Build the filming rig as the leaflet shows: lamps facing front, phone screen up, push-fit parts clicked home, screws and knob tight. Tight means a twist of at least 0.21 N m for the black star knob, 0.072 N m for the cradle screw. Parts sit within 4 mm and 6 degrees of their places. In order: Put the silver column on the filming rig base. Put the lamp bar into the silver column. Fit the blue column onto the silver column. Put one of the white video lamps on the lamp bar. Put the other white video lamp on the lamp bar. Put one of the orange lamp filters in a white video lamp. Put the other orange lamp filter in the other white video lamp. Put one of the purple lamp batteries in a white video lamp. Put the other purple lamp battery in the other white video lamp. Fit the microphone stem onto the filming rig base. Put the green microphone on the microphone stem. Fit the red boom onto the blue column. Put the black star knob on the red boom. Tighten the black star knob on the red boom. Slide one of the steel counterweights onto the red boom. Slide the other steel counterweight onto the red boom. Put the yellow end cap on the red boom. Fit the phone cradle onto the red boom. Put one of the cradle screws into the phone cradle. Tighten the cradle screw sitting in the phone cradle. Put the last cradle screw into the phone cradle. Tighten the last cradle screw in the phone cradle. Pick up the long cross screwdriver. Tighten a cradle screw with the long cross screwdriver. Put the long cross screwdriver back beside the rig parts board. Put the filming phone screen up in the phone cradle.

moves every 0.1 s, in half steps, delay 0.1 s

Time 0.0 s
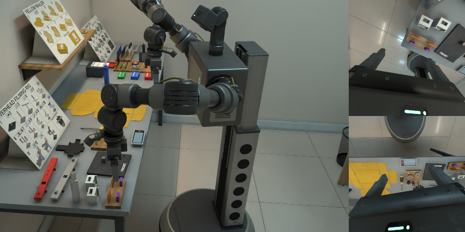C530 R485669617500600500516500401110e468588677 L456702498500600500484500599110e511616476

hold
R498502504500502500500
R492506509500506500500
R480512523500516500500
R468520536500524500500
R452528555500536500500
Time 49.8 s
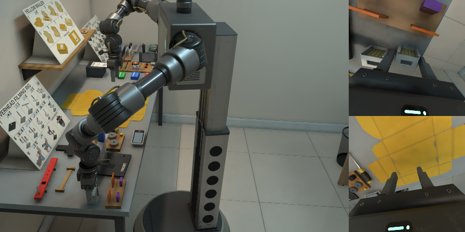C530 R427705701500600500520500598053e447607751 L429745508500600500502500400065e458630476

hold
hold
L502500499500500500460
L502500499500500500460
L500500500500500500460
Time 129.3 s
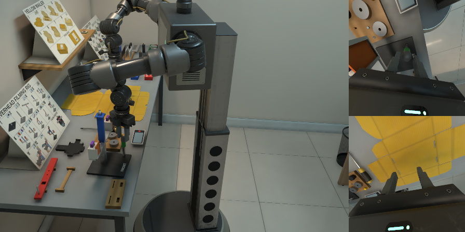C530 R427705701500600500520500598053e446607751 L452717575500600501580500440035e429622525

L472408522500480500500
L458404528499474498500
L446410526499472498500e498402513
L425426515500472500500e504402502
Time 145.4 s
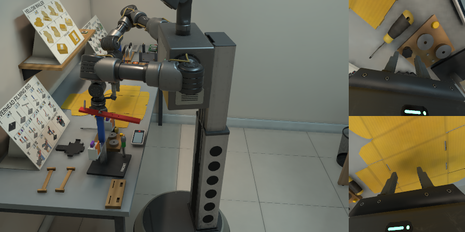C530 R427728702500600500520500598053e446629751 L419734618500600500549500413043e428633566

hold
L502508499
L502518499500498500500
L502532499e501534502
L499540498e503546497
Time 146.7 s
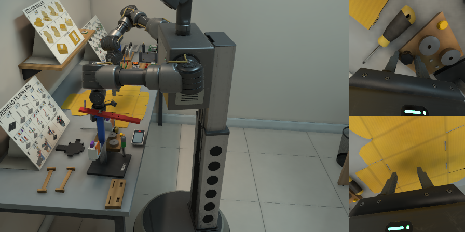C530 R427727701500600500520500598053e446629751 L419743618500600500550500413031e429642566

L502500499500500500490
L500500500500500500490
L500500500500500500490
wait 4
L502490499
L500480497500498500500
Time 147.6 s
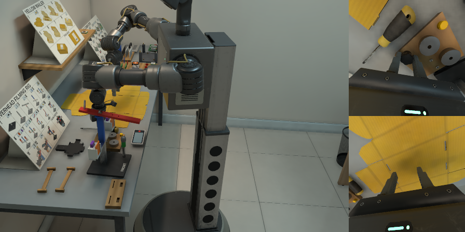C530 R427728702500600500520500598053e446629751 L419742618500600500550500413031e429641566

L502460493500492500500
L504442486500482500500
L506420471500464500500
L509406458500446500500
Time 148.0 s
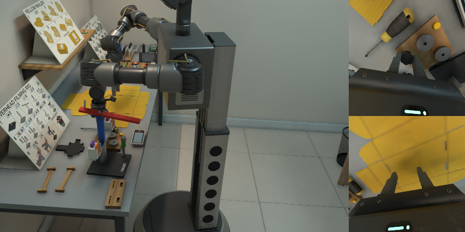C530 R427728702500600500520500598053e446629751 L420732615500600500560501420031e427635561

L511392448500434500500e492416438
L512386444499430498500e498392443
L513382441500426497500e507380441
L516384439500426497500e517380437
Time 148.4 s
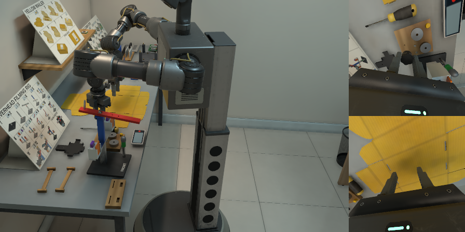C530 R427728702500600500521500598053e446629751 L422711605499600501589501454031e426617549

L517384435500426497500e523390432
L518386429499426498500e528404425
L519392425500426497500e538404422
L518398418500426497500e545410418
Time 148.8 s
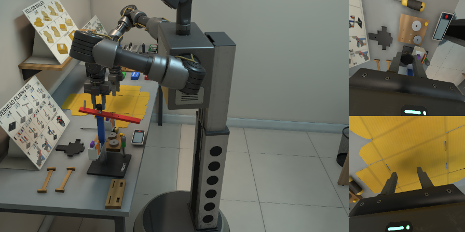C530 R427728702500600500521500598053e446629751 L425689592499600501600501502031e432597535

L520406414500428497500
L520418414499432498500
L517434419499440498500e553444424
L513452430499450498500e551448440
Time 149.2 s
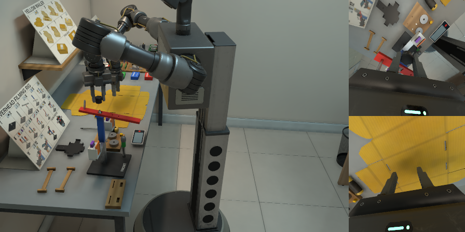C530 R427727701500600500520500598053e446629751 L428673576499600500589501545031e441584518

L509474450500464497500e537468454
L508490467500476497500
L503504482499486498500
L501508492
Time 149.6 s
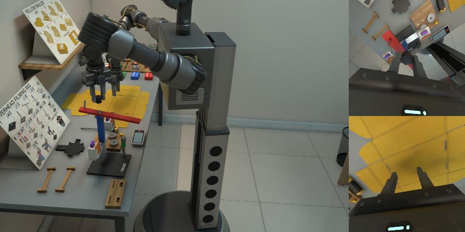C530 R427727701500600500520500598053e446629751 L430669568500600500579500562031e446580511

hold
hold
L500500500
hold
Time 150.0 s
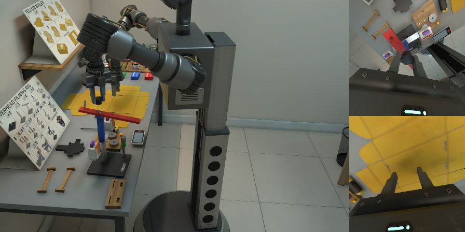C530 R427727702500600500520500598053e446629751 L430670568500600500578500562031e446581511

hold
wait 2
L503502495
L505506488
L509516479
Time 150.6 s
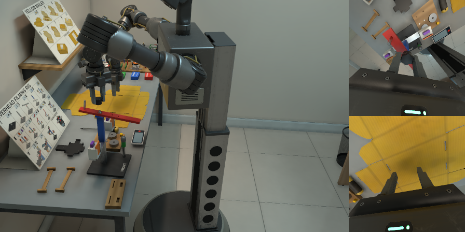C530 R427728702500600500520500598053e446629751 L430671567500600500578500562031e446581510

L509522477
L506524482
L502518493
L502514499
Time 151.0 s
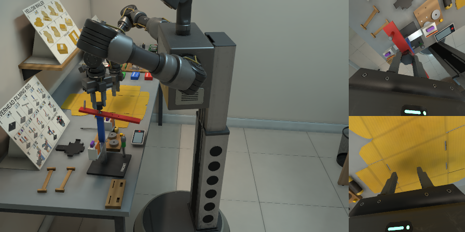C530 R427727701500600500520500598053e446629751 L431675563500600500578500562031e446584507

L501512502
L500508500
L500506500
hold
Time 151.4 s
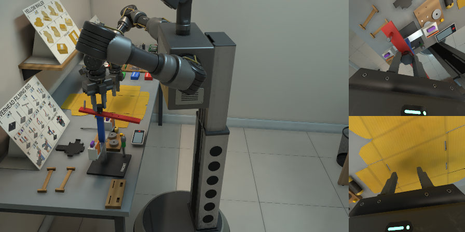C530 R427728702500600500520500598053e446629751 L431677564500600500578500562031e445585508

hold
hold
L500502500
L500504500
L502506499
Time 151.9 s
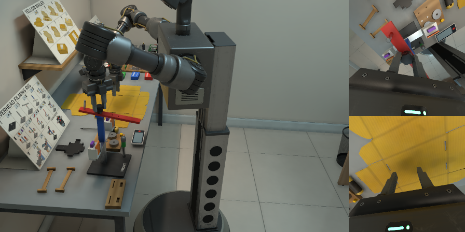C530 R427727702500600500520500598053e446629751 L431677564500600500578500562031e444586508

L500506500500508500500
L499502498501548502500
L499502498500594500500e503496500
L499502498500624500500
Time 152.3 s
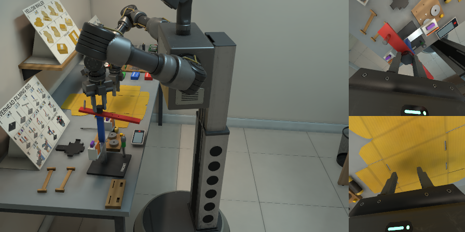C530 R427728702500600500520500598053e446629751 L431678564500600500593500537031e445586508

L499502498500630500500
L499502498500632500500e501494502
L500502500500630500500
L500502500500632500500
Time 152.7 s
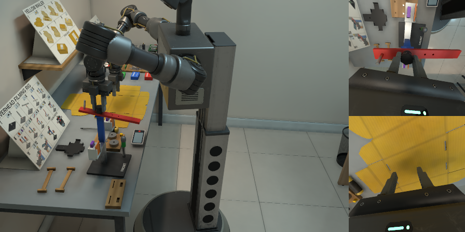C530 R427727702500600500521500598053e446629751 L431678564500600500588500452031e445585508

L500502500500630500500e501496502
L500502500500630500500
L500502500500630500500
L500502500500632500500e503494503
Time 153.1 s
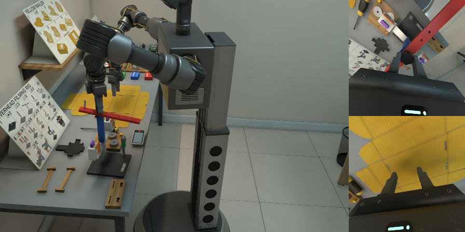C530 R427728702500600500521500598053e446629751 L431678564500600500520500402031e445584508

L500502500500632500500
L500502500500632500500
L500502500500632500500e500496503
L500502500500630500500
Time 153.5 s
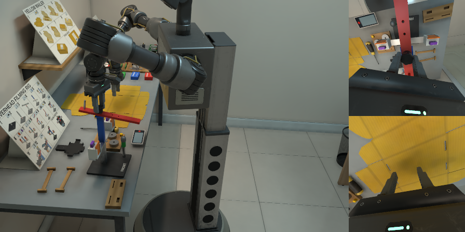C530 R427727702500600500520500598053e446629751 L431678564500600500437500422031e445583509

L502502499500630500500
L502502499500632500500e503494503
L502502499500632500500
L502502499500632500500
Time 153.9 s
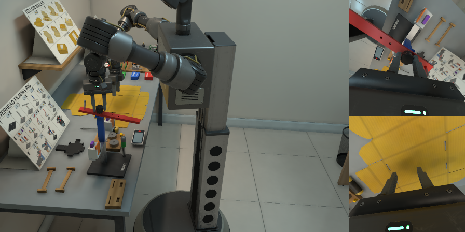C530 R427728702500600500520500598053e446629751 L431678564500600500400500499031e446582510

L502502499500630500500e503494503
L502502499500630500500
L502500499500632500500
L500500497500632500500e503494503
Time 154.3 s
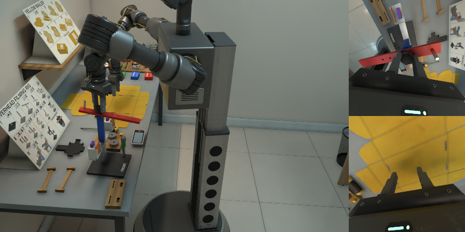C530 R427728702500600500520500598053e446629751 L431678564500600500435500576031e446581510

L499500498500624500500
L499500498500582500500
hold
hold
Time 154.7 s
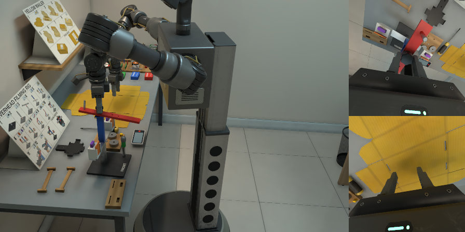C530 R427727702500600500521500598053e446629751 L431678564500600500487500599031e447580510

L500500500
hold
L500500500500500500511
hold
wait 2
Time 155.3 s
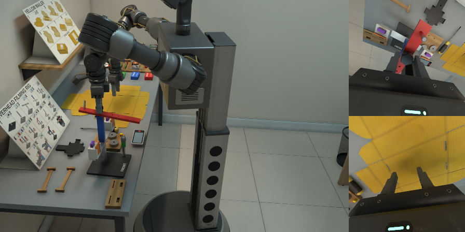C530 R427727702500600500520500598053e446629751 L431678564500600500487500599042e447580511

L502500499500474500500
L500500500500428500500
L500500500500388500500e499502498
L498500501500372500500
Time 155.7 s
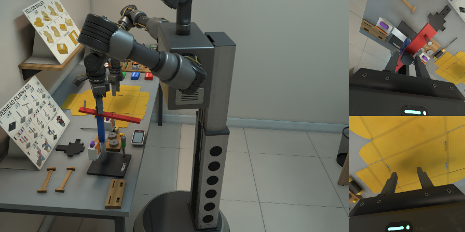C530 R427727701500600500520500598053e446629751 L431678564500600500450500587042e446581510

L500500500500370500500
L500500500500370500500e499506498
L500500500500368500500
L500500500500368500500
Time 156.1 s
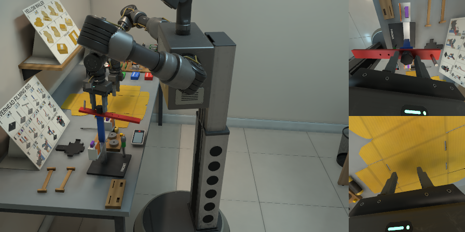C530 R427728701500600500520500598053e446629751 L431678564500600500402500518042e446582510

L500500500500370500500e497504497
L499500498500368500500
L499500498500370500500
L500500500500370500500e500504497
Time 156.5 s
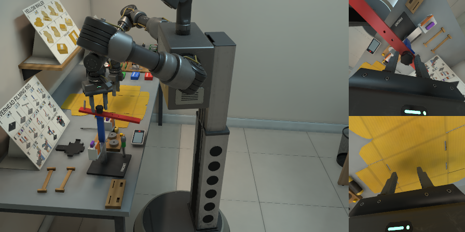C530 R427727702500600500521500598053e446628751 L431678564500600500423500436042e445583509

L500500500500368500500
L500500500500370500500
L500500500500370500500e497504497
L500500497500370500500
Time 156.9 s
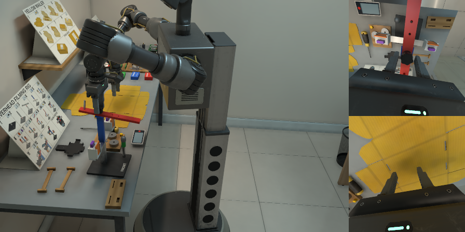C530 R427727702500600500520500598053e446629751 L431678564500600501500501400042e445584508

L500500497500370500500
L502500499500370500500e499504498
L502500499500370500500
L502500499500370500500
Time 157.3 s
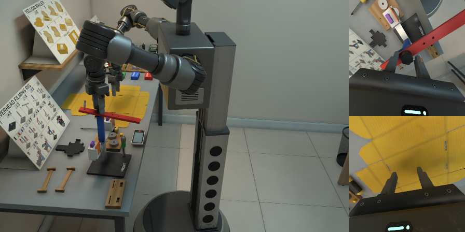C530 R427728701500600500520500598053e446629751 L431678564499600500576501435042e445585508

L503500500502368499500e499504498
L502500499502370499500
L502500499500370500500
L500500500500370500500
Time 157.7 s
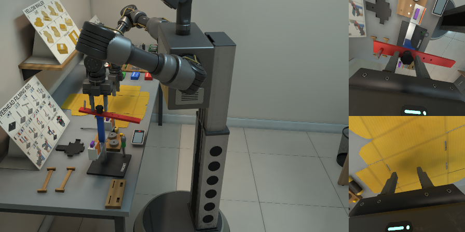C530 R427727702500600500521500598053e446629751 L431678563499600500599500517042e445586507

L501500502500396500460e498500501
L501500502502442499460
L502500499500482500460
hold
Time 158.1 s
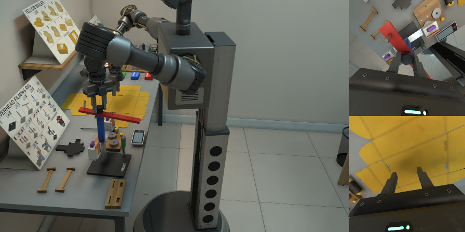C530 R427728702500600500520500598053e446629751 L431678564499600500580500561031e444586508

L500500500500526500500
L499500498499572498500
L499500498499612498500
L499500498500630500500e504494502
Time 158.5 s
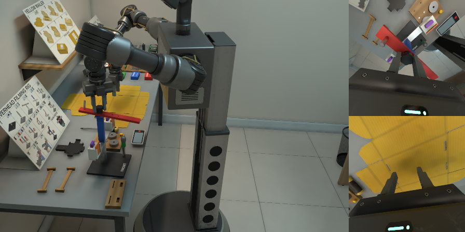C530 R427727702500600500520500598053e446629751 L431678564500600500597500525031e444586508

L500500500500632500500
L500500500500632500500
L500500500500630500500e501494504
L500500500500630500500
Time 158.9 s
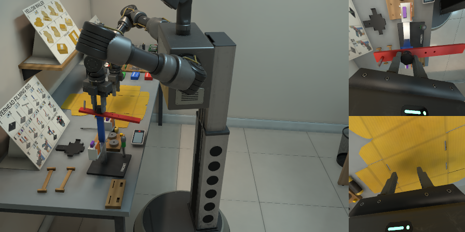C530 R427727702500600500520500598053e446629751 L431678564500600501581500441031e445585508

L500500500498628501500
L500500500498630501500e502494506
L500500500500630500500
L500500500500632500500
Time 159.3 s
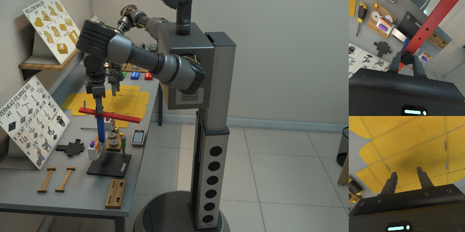C530 R427728702500600500520500598053e446629751 L431678564500600501507501400031e445584508

L500500500498630501500e502492506
L500500500498632501500
L500500500500630500500
L500500500500630500500e503492503
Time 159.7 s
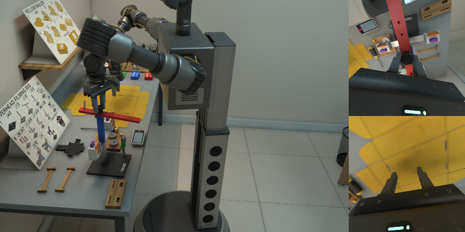C530 R427728702500600500520500598053e446629751 L431678564500600500429501430031e445584509

L502500499501632502500
L502500499501632502500
L502500499501630502500e503494503
L502500499500630500500
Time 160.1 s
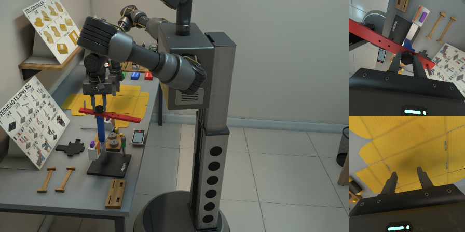C530 R427728702500600500521500598053e446629751 L431678564501600500401500510031e446582510

L502500499501630502500
L502500499501632502500
L500500497500632500500e503492503
L499500498500630500500
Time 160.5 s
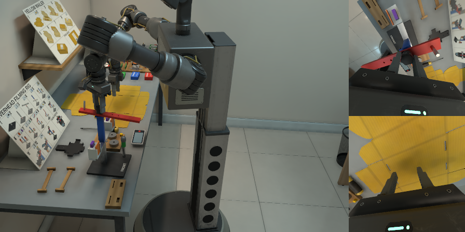C530 R427728702500600500521500598053e446629751 L431678564500600500444500583031e446581510

L499500498500604500500
L500500500501558502500
hold
hold
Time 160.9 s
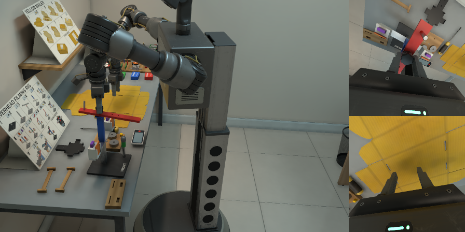C530 R427727702500600500520500598053e446629751 L431679564500600500487500599031e446581511

L500500500500500500500
hold
hold
L500500500501500502511
hold
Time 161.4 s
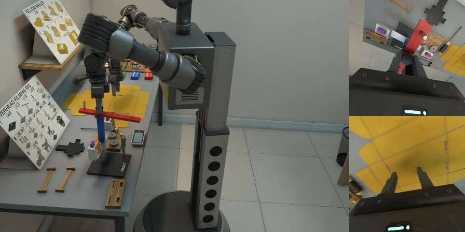C530 R427727702500600500520500598053e446628751 L431679564500600500487500599031e446581511

hold
hold
L500500500500492500500
L500500500502452499500
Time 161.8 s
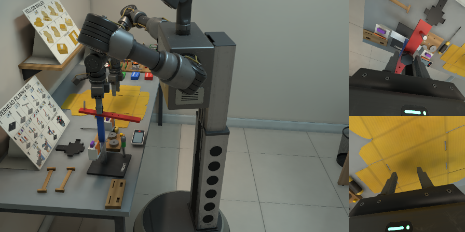C530 R427728702500600500520500598053e446629751 L431679564500600500487500599042e446581511

L500500500502406499500e502500499
L500500500500378500500
L500498500500372500500
L500498500500368500500
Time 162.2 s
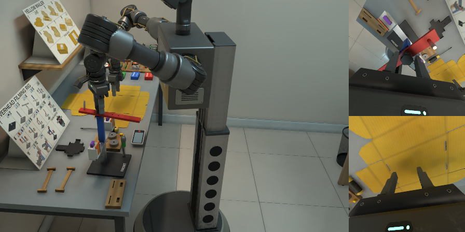C530 R427727701500600500520500598053e446629751 L431679564500600500433500574042e446581510

L500500500500370500500e499506496
L499502498500370500500
L500500500500370500500e499502498
L500500500500368500500
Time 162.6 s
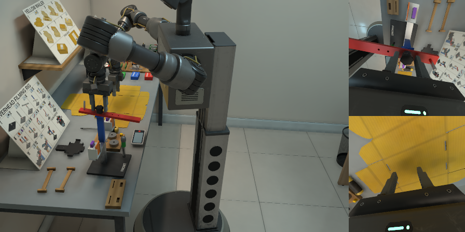C530 R427728701500600500520500598053e446629751 L431679564500600500400500496042e446583510

L500500500500370500500
L499500498500370500500e499504496
L499498498500370500500
L499500498500370500500
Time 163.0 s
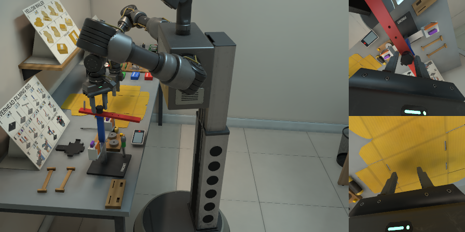C530 R427728702500600500521500598053e446629751 L431678564500600500439500421042e445583509

L500500500500368500500e499504496
L500500500500368500500
L502500499500368500500
L502500499500370500500e499504496
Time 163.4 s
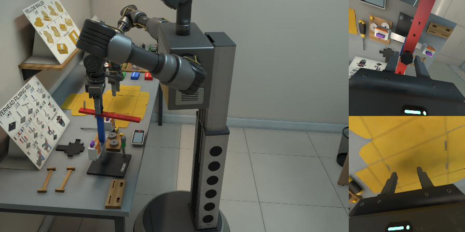C530 R427728701500600500520500598053e446629751 L431678564500600500522500402042e445585508

L502500499500370500500
L502500499500372500500e499500498
L502500499500370500500
L502500499500368500500
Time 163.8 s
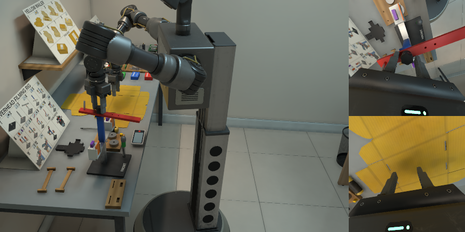C530 R427727701500600500521500598053e446628751 L431678564500600500589500454042e445585508

L502500499500370500500e499504498
L502500499500370500500
L501500502500378500460
L501500502502418499460
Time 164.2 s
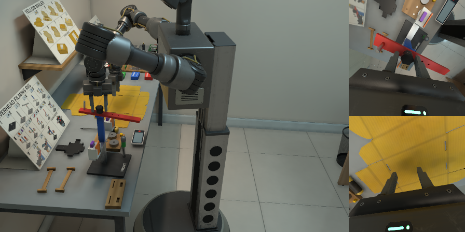C530 R427728701500600500520500598053e446629751 L431678563500600500593501538042e444587508

L500500500502464499460
L500500500500492500462
hold
hold
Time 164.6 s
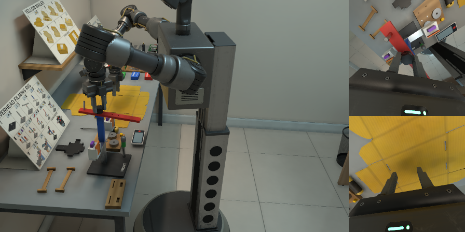C530 R427727701500600500520500598053e446629751 L431678564500600500580500560031e444587508

L500500497500508500500e504494499
L499500498500548500500e504492499
L499500498500594500500
L499500498500624500500
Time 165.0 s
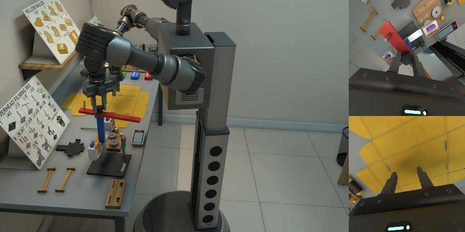C530 R427728702500600500520500598053e446629751 L431678564500600500590500544031e444586508

L499500498500630500500e503494503
L499500498500632500500
L500500500498632501500
L500500500501630502500e503494503
